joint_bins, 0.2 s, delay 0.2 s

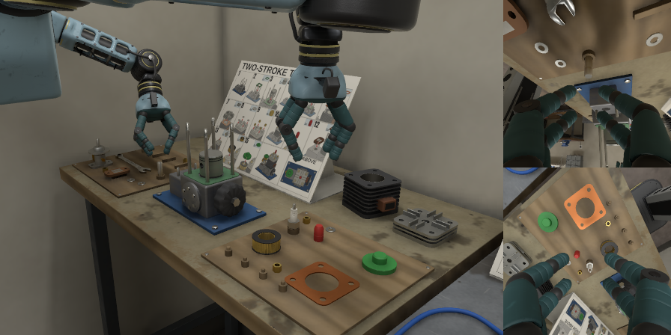R joints 82 57 -89 109 -95 86 87, 451 -225 195, 0 1 -100, -83 56 1, 42, tips 19 -29 131, 19 29 131, -19 28 131, -19 -29 131. L joints 69 60 -96 81 -58 69 -13, 436 257 85, -22 -55 -81, 94 -35 -1, 26, tips 19 21 131, 19 -21 131, -19 -21 131, -19 21 131. Torso joints 838. Base. Camera -68 -682 412, 61 71 -34, 76 -65 0

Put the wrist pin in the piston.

128 128 128 129 128 128 128 96 128 128 128 128 128 128 128 128 128 128 128 128 119 113 131 97 138 143 111 59 128 128 128 128 128 128 128 128 128 128 128 128 128 128 128 128
